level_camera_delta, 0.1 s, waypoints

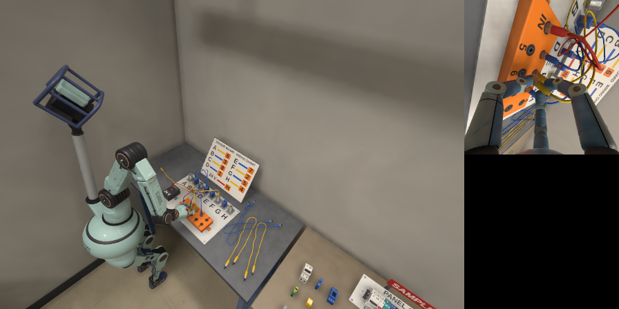R -175 1105 783, 42 62 66, 50 -77 41, 19, tips 0 -25 147, 12 6 145, -13 5 146. Base. Camera 1191, 5 64 77, 100 -7 0

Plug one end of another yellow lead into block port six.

R497506497500500495485t500500500i492499497m509500496 B500500500
